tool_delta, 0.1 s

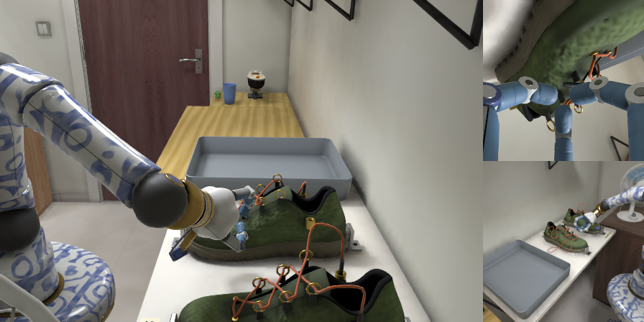R 2 390 683, 44 53 73, -28 -69 67, 15, tips 0 -15 132, 14 8 132, -13 7 133. Base. Camera 1567, 0 37 93, 100 -1 0

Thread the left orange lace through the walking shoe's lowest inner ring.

R500501502501500497499t500500500i499500500m500500500 B500500500
